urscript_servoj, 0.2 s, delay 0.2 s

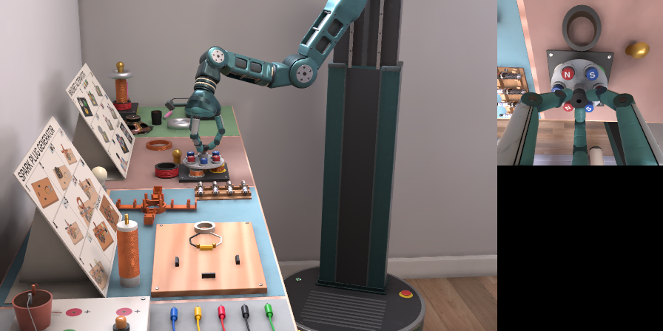R joints 55 28 79 29 -80 134, 410 -379 885, 0 0 -100, -99 12 0, 23, tips 0 -22 151, 16 9 151, -16 9 150. Torso joints 720. Base. Camera 2237 276 1470, -91 -26 -31, -28 96 1
servoj([0.9605, 0.4973, 1.3765, 0.5107, -1.3945, 2.3324])
rq_move(216)
set_thumb([0.000, -0.022, 0.151])
set_index([0.016, 0.009, 0.151])
set_middle([-0.016, 0.009, 0.150])
set_torso([0.720])
set_base([0.000, 0.000, 0.0000])

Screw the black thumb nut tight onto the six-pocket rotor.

servoj([0.9054, 0.4473, 1.4628, 0.2433, -1.2537, 2.7810])
rq_move(215)
set_thumb([0.000, -0.023, 0.151])
set_index([0.017, 0.009, 0.151])
set_middle([-0.017, 0.009, 0.150])
set_base([0.000, 0.000, -0.0006])
